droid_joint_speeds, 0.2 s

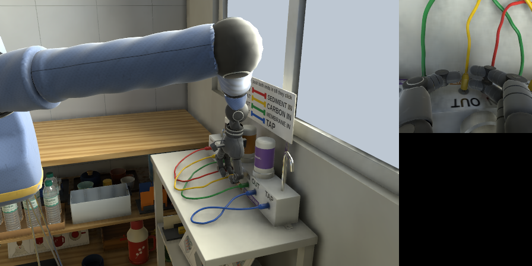R joints 104 37 -119 102 -59 10 72, 780 -178 46, 2 16 -99, 13 98 16, 15, tips 0 -20 159, 15 18 161, -15 17 161. Torso joints 577. Base. Camera 111 -1188 641, 45 83 -33, 88 -48 0

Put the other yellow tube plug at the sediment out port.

[0.00, 0.00, 0.00, 0.01, 0.00, -0.01, 0.01, 0.89, 0.000, 0.000, 0.000, 0.000, 0.000, 0.000, 0.000, 0.007, 0.000, 0.000, 0.000, 0.000, 0.00]
